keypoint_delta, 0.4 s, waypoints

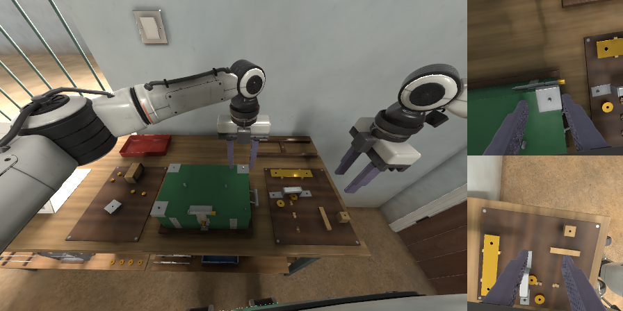R 317 364 259, 0 100 0, -3 0 -100, 52. L 25 378 330, 0 100 -2, 100 0 -2, 52. Base. Head -6 46. Camera 1316, 0 72 70, 100 0 0

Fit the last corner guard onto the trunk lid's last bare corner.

R500500500 L340477469505499491497500511 B500500500
